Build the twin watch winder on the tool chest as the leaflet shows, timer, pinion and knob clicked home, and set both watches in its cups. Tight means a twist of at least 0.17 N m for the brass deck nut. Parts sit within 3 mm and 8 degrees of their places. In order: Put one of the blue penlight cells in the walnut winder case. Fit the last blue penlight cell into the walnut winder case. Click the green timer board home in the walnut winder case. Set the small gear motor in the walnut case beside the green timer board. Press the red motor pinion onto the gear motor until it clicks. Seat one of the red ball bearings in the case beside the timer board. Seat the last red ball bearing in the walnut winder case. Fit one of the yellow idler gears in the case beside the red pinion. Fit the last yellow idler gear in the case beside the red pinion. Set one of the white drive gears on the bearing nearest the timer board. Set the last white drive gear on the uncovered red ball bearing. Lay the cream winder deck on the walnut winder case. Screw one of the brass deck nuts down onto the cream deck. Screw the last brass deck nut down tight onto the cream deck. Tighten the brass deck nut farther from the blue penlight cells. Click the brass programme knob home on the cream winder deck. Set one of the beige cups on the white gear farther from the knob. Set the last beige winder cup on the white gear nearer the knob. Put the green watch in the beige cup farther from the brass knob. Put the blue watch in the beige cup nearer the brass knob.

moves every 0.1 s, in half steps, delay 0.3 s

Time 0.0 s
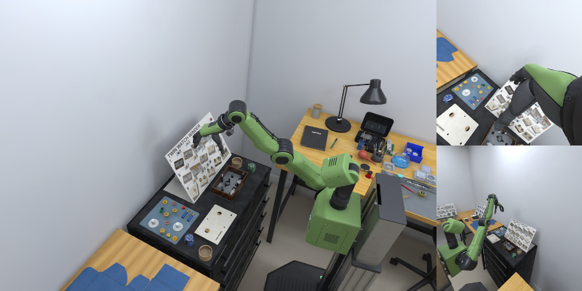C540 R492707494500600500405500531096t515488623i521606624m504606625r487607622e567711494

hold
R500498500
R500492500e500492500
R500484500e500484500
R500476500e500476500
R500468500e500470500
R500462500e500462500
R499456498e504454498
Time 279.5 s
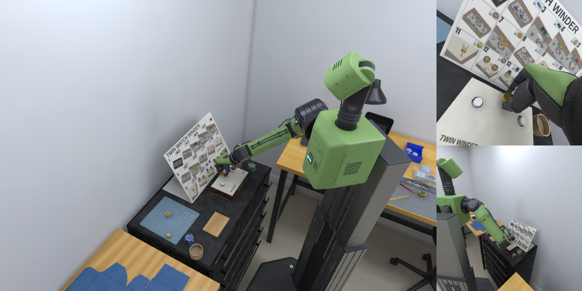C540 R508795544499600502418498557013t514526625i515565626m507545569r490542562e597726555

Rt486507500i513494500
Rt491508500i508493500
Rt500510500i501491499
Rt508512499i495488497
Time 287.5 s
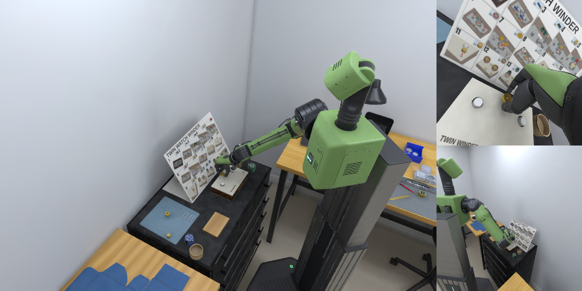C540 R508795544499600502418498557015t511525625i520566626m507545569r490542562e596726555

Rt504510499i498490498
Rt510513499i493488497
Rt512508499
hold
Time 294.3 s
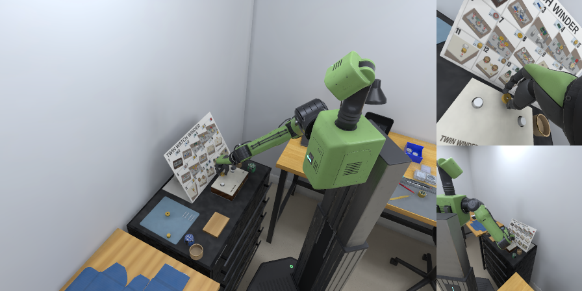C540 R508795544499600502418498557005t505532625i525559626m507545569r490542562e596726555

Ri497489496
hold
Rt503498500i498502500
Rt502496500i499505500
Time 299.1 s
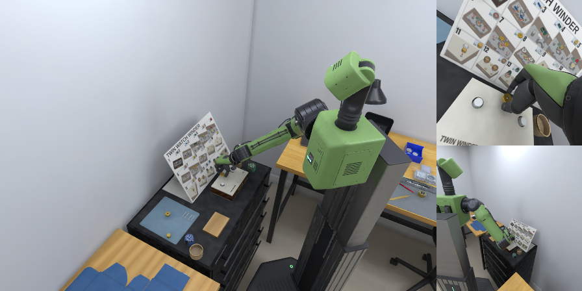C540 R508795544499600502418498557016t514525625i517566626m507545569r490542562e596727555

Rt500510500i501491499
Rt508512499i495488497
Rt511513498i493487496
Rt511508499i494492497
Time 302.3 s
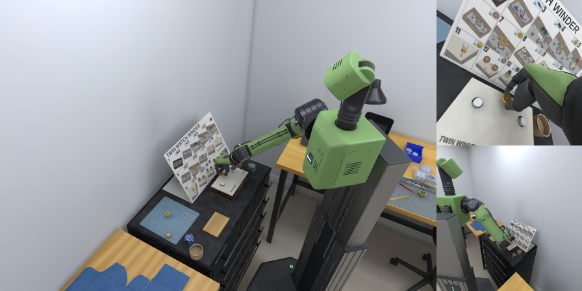C540 R508795544499600502418498557008t509529625i519561626m507545569r490542562e596727555

Rt502498500i499504500
Rt501496500i499505500
Rt498497500i502504500
Rt492500500i508501500
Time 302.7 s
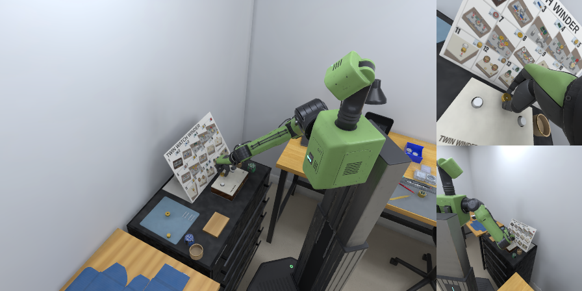C540 R508795544499600502418498557012t514527625i516563626m507545569r490542562e596727555

Rt487504500i513496500
Rt487508500i513493500
Rt493508499i507492499
Rt501510499i499491498
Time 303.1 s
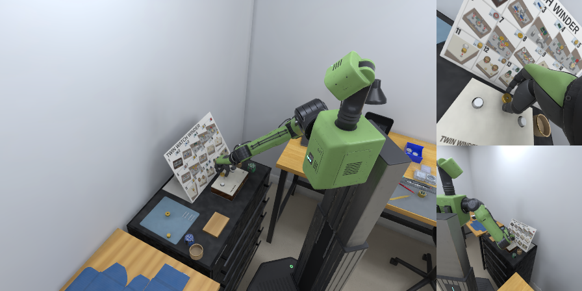C540 R508795544499600502418498557015t507525625i523566626m507545569r490542562e596727555

Rt508512499i494488497
Rt510512499i493488497
R500500500t511508500i495492498
Rt511507499i495492497
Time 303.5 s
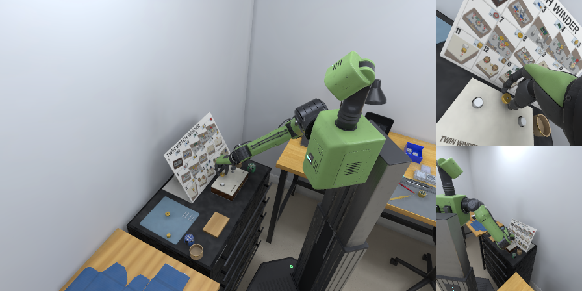C540 R508795544499600502418498557002t501534625i529557625m507545569r490542562e596727555

Rt512508498i495492496
Rt512509497i495492496
Rt512510497i494491496
Rt512511497i494491496
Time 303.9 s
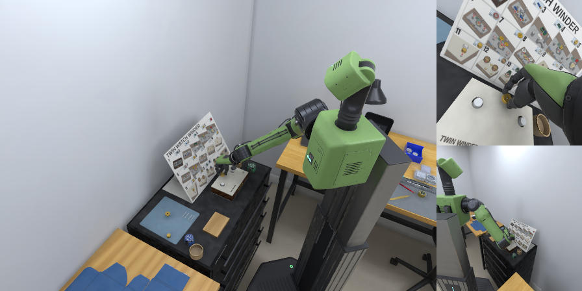C540 R508795544499600502418498557003t503533625i526557626m507545569r490542562e596726555

Rt511512497i495490496
Rt510513496i497489496
hold
Rt503499499i498502500
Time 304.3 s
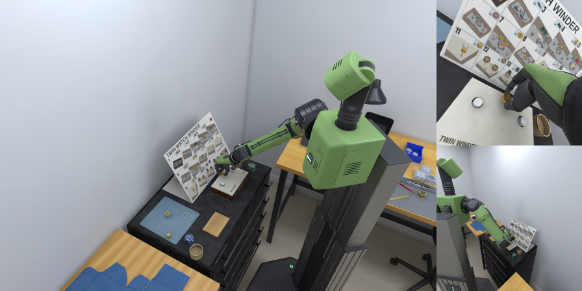C540 R508795544499600502418498557009t511529625i519561626m507545569r490542562e596726555

Rt502496500i499505500
Rt500496500i501505500
Rt495499500i506503500
Rt488502500i511498500
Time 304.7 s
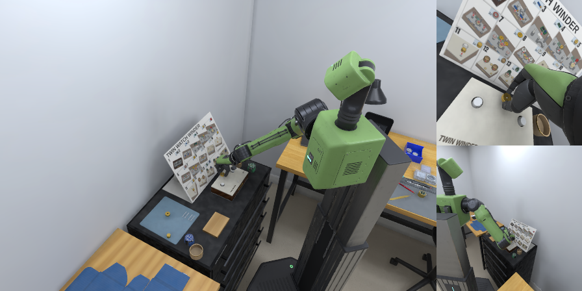C540 R508795544499600502418498557013t514526625i516564626m507545569r490542562e597726555

Rt486506500i513494500
Rt490508500i509492500
Rt498509499i502492499
Rt506512499i496489498
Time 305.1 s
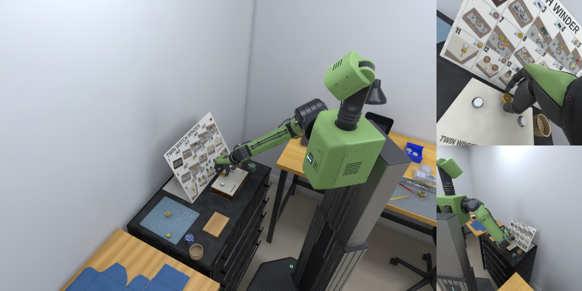C540 R508795544499600502418498557013t504527625i527564626m507545569r490542562e596727555

Rt510513498i493487496
Rt510507500i494491497
Rt510506500
Rt511506499i495492497
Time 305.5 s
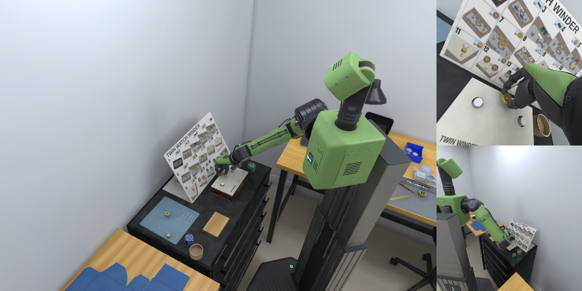C540 R508795544499600502418498557000t502536625i528556625m507545569r490542562e596727555

Rt511507498i495492496
Rt512508497i494492496
Rt512509497i494491496
Rt512511497i495490496
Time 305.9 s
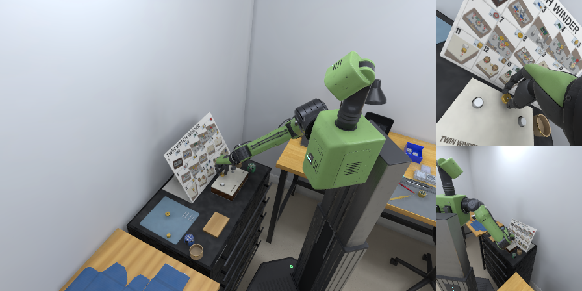C540 R508795544499600502418498557003t504533625i526558626m507545569r490542562e596727555

Ri496489496
Rt509514496
Rt502500500i497501500
Rt501497499i499504500
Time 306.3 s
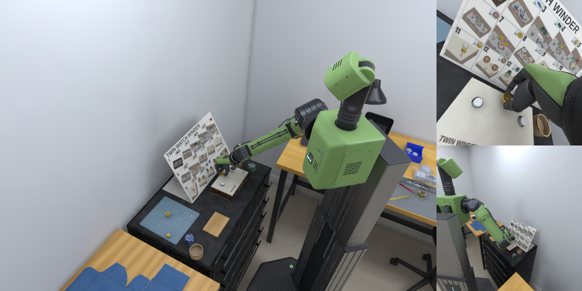C540 R508795544499600502418498557009t512529625i519561626m507545569r490542562e596727555

Rt500496500i500505500
Rt497497500i504503500
Rt490500500i509500500
Rt486505500i513495500
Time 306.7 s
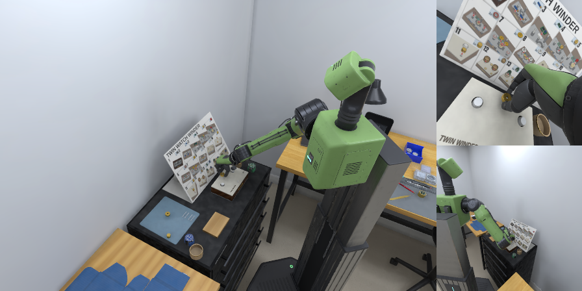C540 R508795544499600502418498557013t515526625i515564626m507545569r490542562e597726555

Rt487508500i512493500
Rt495509499i506492499
Rt503511499i498490498
Rt509512499i493488497
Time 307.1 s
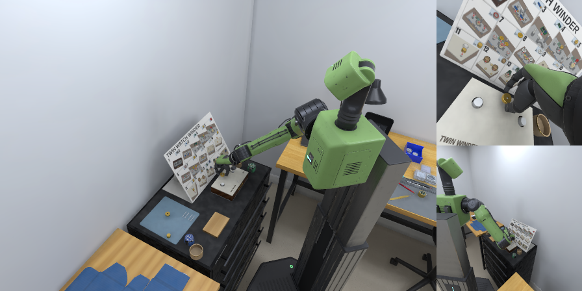C540 R508795544499600502418498557010t501528625i529562626m507545569r490542562e596727555

Rt512508500
Ri495492497
Rt511507499i495492497
Rt511508498
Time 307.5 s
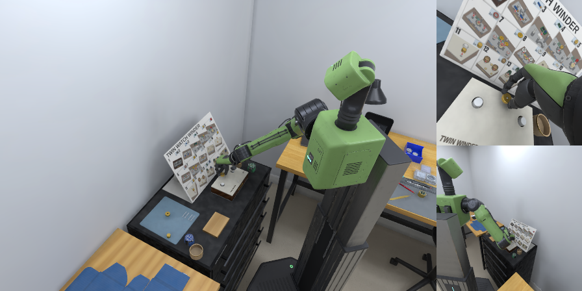C540 R508795544499600502418498557001t502535625i527556626m507545569r490542562e596727555

Rt512509497i494491496
Rt512510497i494491496
Rt512511497i494491496
Rt511512497i495490496
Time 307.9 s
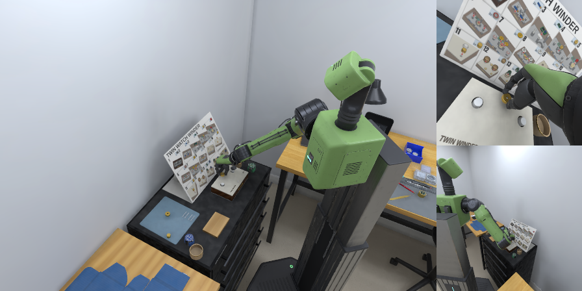C540 R508795544499600502418498557005t505532625i525559626m507545569r490542562e596726555

Rt510513496
Rt505500500i497501500
Rt503498500i499503500
Rt501496500i499505500
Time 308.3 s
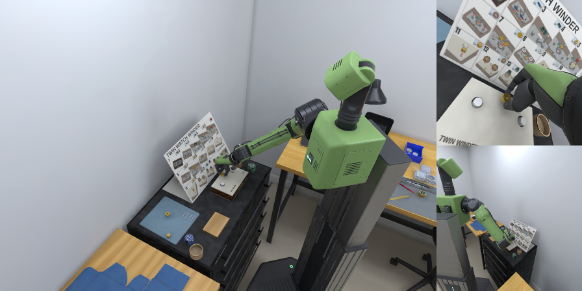C540 R509795544499600502418498557009t512529625i517562626m507545569r490542562e596726555

R499500498t500497499i502504499
Rt494499500i507501500
Rt488503500i512497500
Rt486507500i513493500
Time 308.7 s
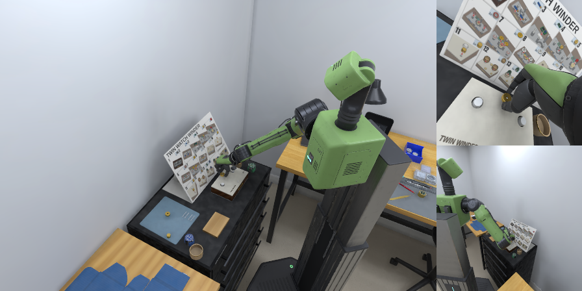C540 R508795544499600502418498557015t514525625i516566626m507545569r490542562e596727555

Rt491508500i508492500
Rt500510500i501491499
Rt507512499i494489497
Rt510513498i493488496
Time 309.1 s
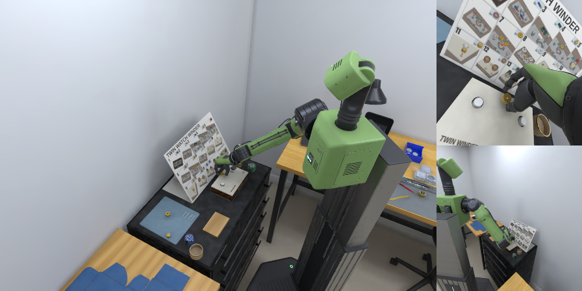C540 R508795544499600502418498557008t500530625i530561626m507545569r490542562e596727555

Rt511508499i494491497
Rt511507499i495492497
Rt512507499
Rt512509498i495491496
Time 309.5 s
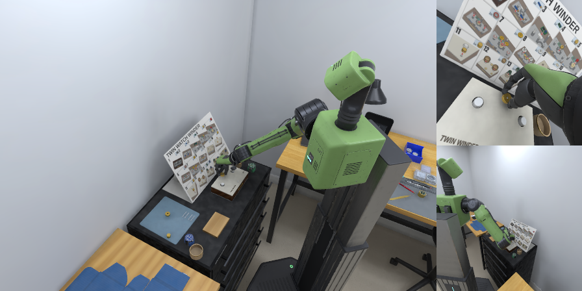C540 R508796544499600502418498557001t502535625i527557626m507545569r490542562e596727555

Rt511510497i494491496
Rt512511497i494490496
Rt511512496i495490496
Rt510513496i496489496
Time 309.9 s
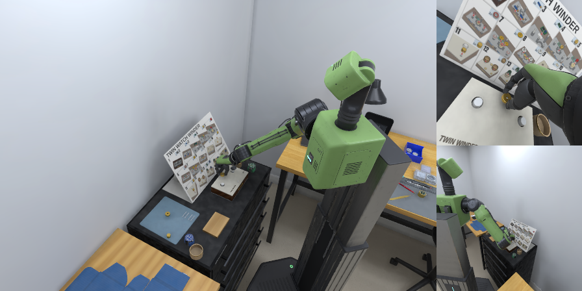C540 R508795544499600502418498557005t506531625i524559626m507545569r490542562e596727555

hold
Rt503499500i498502500
Rt501496500i500505500
Rt500496500
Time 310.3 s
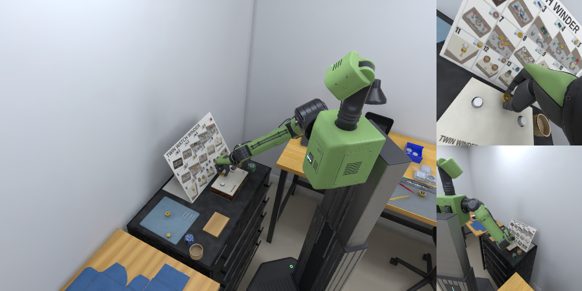C540 R508796544499600502418498557010t514528625i516562626m507545569r490542562e597727555

Rt495498500i504503500
Rt489502500i510499500
Rt486506500i513495500
Rt488507499i511493499
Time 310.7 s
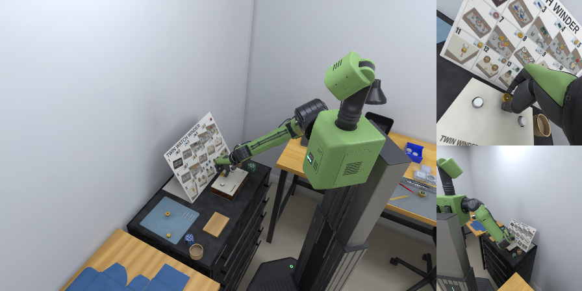C540 R508795544499600502418498557016t514525625i517566626m507545569r490542562e596727555

Rt496509499i504492499
Rt505511499i497490498
Rt510513499i493487497
Rt511508500i494491498
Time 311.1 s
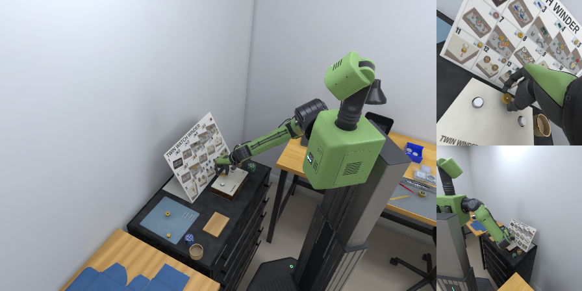C540 R508795544499600502418498557006t499531625i530560625m507545569r490542562e596727555

Rt511507499
Rt511507499i495492497
Rt511508498i495491496
Rt512509498i495491496
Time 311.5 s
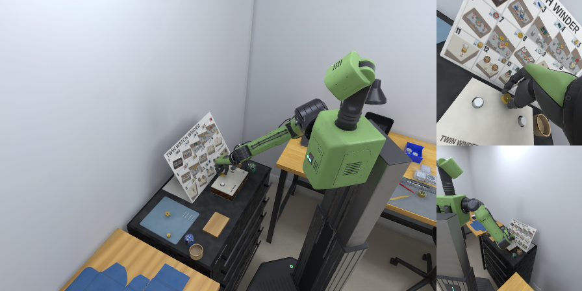C540 R508795544499600502418498557002t502534625i527557626m507545569r490542562e596727555

Rt512510497i494491496
Rt512511497
Rt512512496i496489495
Ri498488496
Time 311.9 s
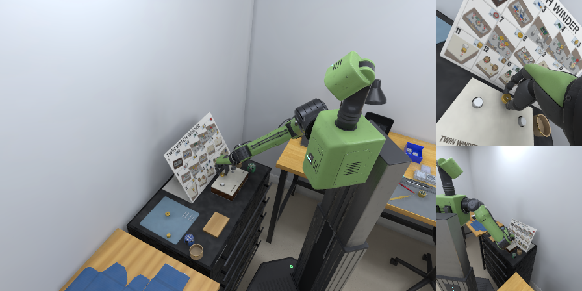C540 R508795544499600502418498557006t506531625i523559626m507545569r490542562e596727555

Rt504500500i497501500
Rt502497500i498504500
Rt501496500i499505500
Rt498497500i502503500
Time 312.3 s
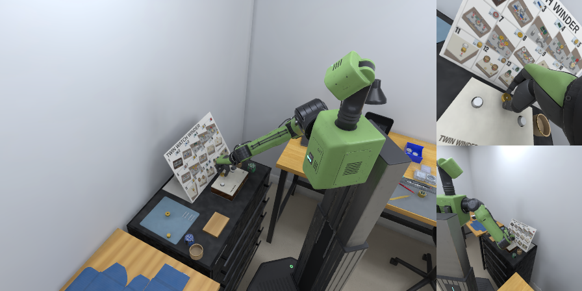C540 R509796544499600502418498557010t514528625i516562626m507545569r490542562e597727555

Rt492500500i508500500
Rt487504500i513496500
Rt487507500i513493500
R500500500t493508499i507493499
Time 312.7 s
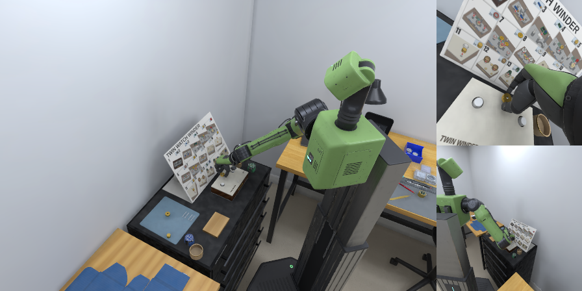C540 R508795544499600502418498557016t512525625i518566626m507545569r490542562e596727555

Rt501510499i499491498
Rt508512499i494488497
Rt510512499i493488497
Rt511508500i495492498
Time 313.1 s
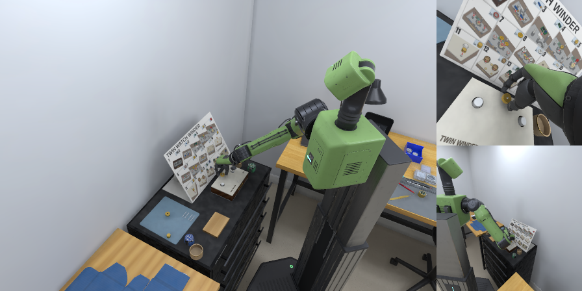C540 R508796544499600502418498557005t500532625i531559626m507545569r490542562e596727555

Rt511507499i495492497
Rt512508498i495492496
Rt512508498i495492496
Rt512509497i494491496
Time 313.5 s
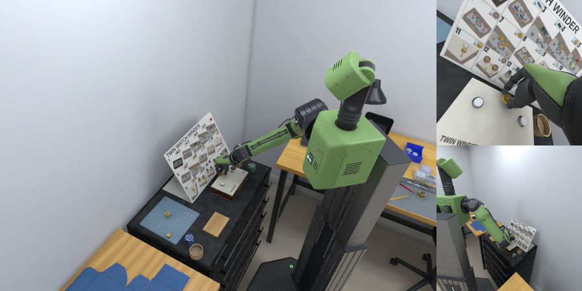C540 R508795544499600502418498557002t503533625i527557626m507545569r490542562e596727555

Rt512511497i494491496
Rt511512496
Rt510513496i496489496
hold
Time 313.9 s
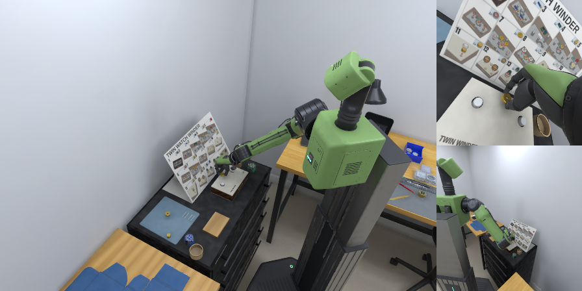C540 R508796544499600502418498557008t509530625i521561626m507545569r490542562e596727555

Rt503499500i498502500
Rt501496500i500505500
Rt499496500i501505500
Rt495498500i506502500
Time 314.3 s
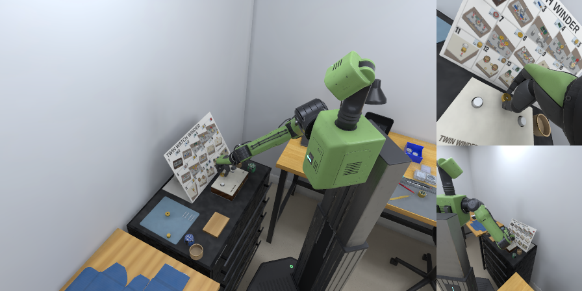C540 R509796544499600502418498557010t514528625i515562626m507545569r490542562e597727555

Rt489502500i511498500
Rt486507500i513494500
Rt489508500i509493500
Rt498509499i502492499
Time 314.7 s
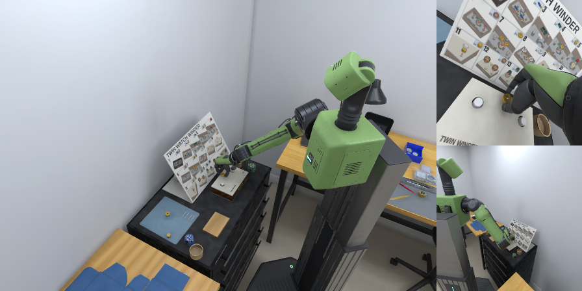C540 R508796544499600502418498557015t509525625i522566626m507545569r490542562e596727555

Rt507512499i496489498
Rt510513498i493487496
Rt511508499i494491497
hold
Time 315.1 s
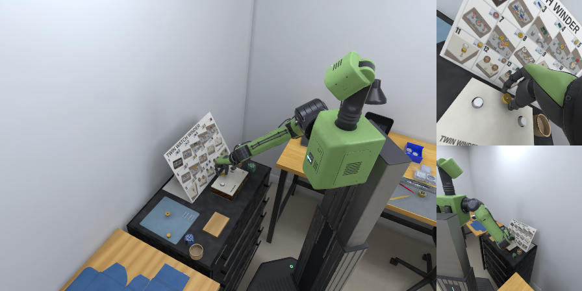C540 R508796544499600502418498557003t500534625i529558625m507545569r490542562e596727555

Rt511507499
Rt512508498i495492496
Rt512509498i494491496
Rt513510497i494491496
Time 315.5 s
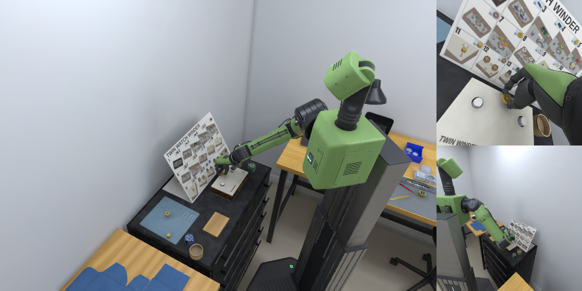C540 R508796544499600502418498557002t503534625i526557626m507545569r490542562e596727555

Rt512511497i495490496
Rt511512496i496489496
hold
Rt503499500i497501500
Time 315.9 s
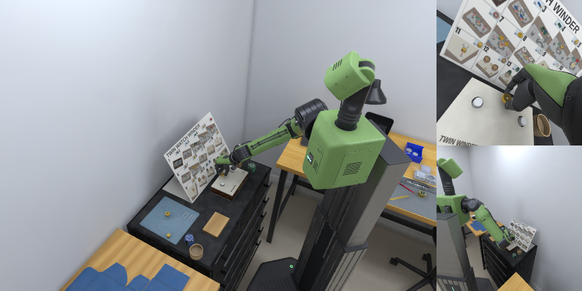C540 R508796544499600502418498557008t510529625i520561626m507545569r490542562e597727555

Rt501497500i499504500
Rt501496500i500505500
Rt497498500i504503500
Rt491501500i509500500
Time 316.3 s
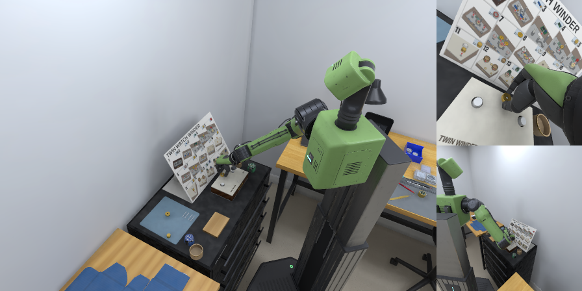C540 R508796544499600502418498557011t514527625i515563626m507545569r490542562e597727555

Rt486505500i513496500
Rt487507500i512493500
Rt495508499i506492499
Rt504511499i498490498
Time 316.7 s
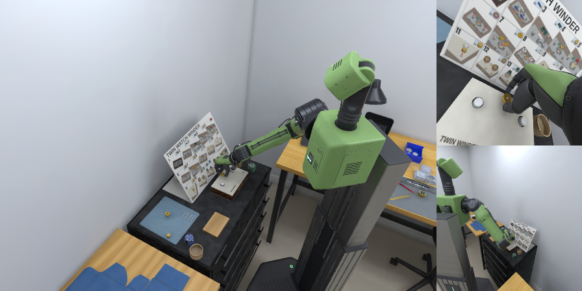C540 R508796544499600502418498557013t506526625i524565626m507545569r490542562e596727555

Rt510513499i493488497
Rt512508500
Ri495492497
Rt511507499i495492497
